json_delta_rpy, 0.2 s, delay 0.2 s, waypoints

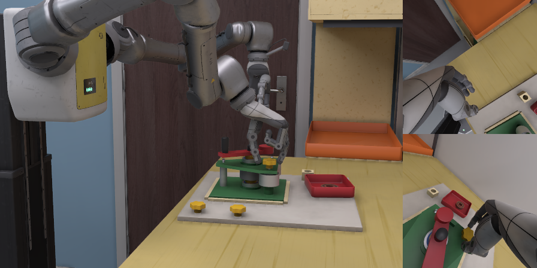R 598 -62 112, 2 0 -100, 99 13 2, 23, tips 14 23 134, 16 75 136, 7 49 69, -11 47 60. L 548 290 188, 0 -71 -70, 0 -70 71, 30, tips 15 -27 135, 26 -74 136, 7 -74 135, -11 -43 71. Base. Camera 675 -1395 411, -18 97 -18, 98 18 0

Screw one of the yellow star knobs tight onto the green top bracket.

{"right": {"position": {"x": -0.3, "y": -1.5, "z": 1.7}, "rotation": {"roll": 0.5, "pitch": 0.0, "yaw": 49.6}, "grip": 0.30, "thumb": {"thumb_x": -0.6, "thumb_y": -4.0, "thumb_z": 0.0}, "index": {"index_x": 0.0, "index_y": 7.5, "index_z": 0.0}, "middle": {"middle_x": -0.6, "middle_y": -1.0, "middle_z": 10.0}, "ring": {"ring_x": 0.0, "ring_y": -2.8, "ring_z": 9.9}}, "left": {"position": {"x": -0.5, "y": -0.6, "z": 0.3}, "rotation": {"roll": -0.2, "pitch": -0.1, "yaw": 0.0}, "thumb": {"thumb_x": 0.2, "thumb_y": -1.2, "thumb_z": 0.3}, "index": {"index_x": 0.0, "index_y": -0.1, "index_z": 0.0}, "middle": {"middle_x": 0.0, "middle_y": 0.1, "middle_z": 0.3}, "ring": {"ring_x": 0.0, "ring_y": -0.5, "ring_z": -0.6}}, "base": {"forward": 0.5, "left": 0.4, "turn_left": 0.0}}
